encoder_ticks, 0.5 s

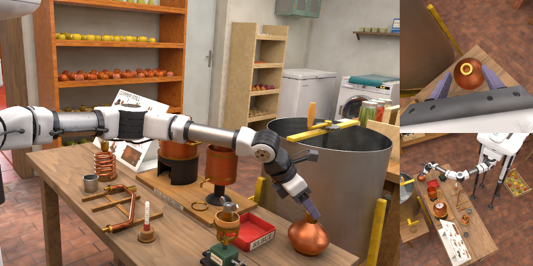R joints 24 85 90 68 118 55 -39, 643 -661 132, 31 -55 -78, -87 -49 0, 70. Torso joints 594. Base. Camera -240 -615 567, 92 28 -28, 31 -95 6
2321,3014,3076,2821,3388,2678,1603,70,594,0,0,2048

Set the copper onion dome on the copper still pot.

2359,2989,3082,2743,3389,2642,1633,70,594,0,0,2048
